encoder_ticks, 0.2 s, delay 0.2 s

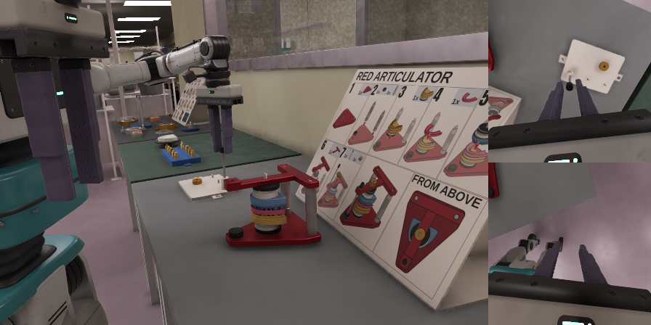R joints -27 122 50 120 124 -91 52, 345 -275 1139, 0 0 -100, -3 -100 0, 43. L joints 99 73 -89 115 97 -98 -83, 388 346 1028, -1 0 -100, -81 59 1, 28. Torso joints 405. Base. Camera 557 -610 1238, -11 96 -25, 99 10 -7
1739,3438,2619,3409,3454,1011,2644,43,3169,2881,1039,3361,3146,935,1099,28,405,0,0,2048

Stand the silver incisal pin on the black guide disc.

1738,3438,2619,3408,3454,1011,2643,43,3170,2886,1041,3365,3146,938,1098,11,405,0,0,2048
